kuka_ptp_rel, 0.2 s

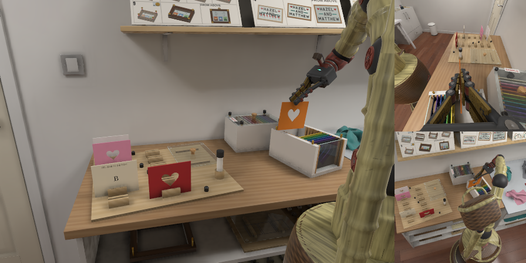R joints 46 19 20 79 37 100 40, 486 -240 272, 6 79 -61, 100 -6 2, 2. Torso joints 114. Base. Camera -204 584 487, 83 -46 -32, -48 -87 0

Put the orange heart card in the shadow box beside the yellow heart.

PTP_REL {A1 3.10, A2 3.69, A3 -1.22, A4 -3.95, A5 -2.09, A6 3.36, A7 -1.50}
GRIP(0.0)
